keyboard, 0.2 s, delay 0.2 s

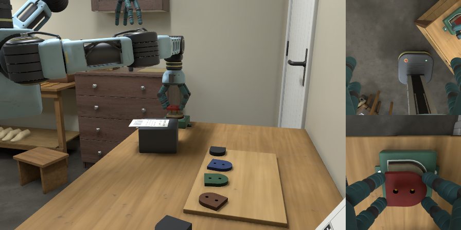R 4 258 1127, 0 100 0, 97 0 -24, 44, tips 19 -29 131, 19 31 131, -19 32 131, -19 -30 131. L -179 -50 1291, 0 100 0, 57 0 -82, 112, tips 19 66 131, 19 -66 131, -19 -66 131, -19 66 131. Base. Camera 335, 0 25 97, 100 0 0

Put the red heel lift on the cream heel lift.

R> f5 x15
